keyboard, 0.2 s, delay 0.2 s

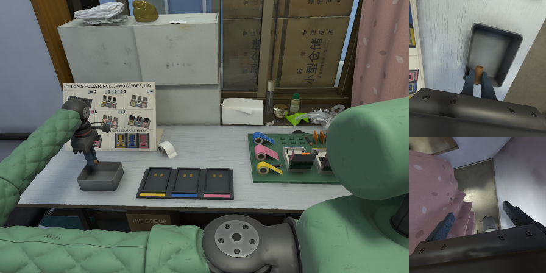R 842 448 921, 0 100 0, 100 0 -6, 110. L -453 639 819, 1 100 0, -7 0 -100, 15. Base. Camera 726, -2 56 83, 100 4 0

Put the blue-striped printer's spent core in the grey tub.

L> f22 x5
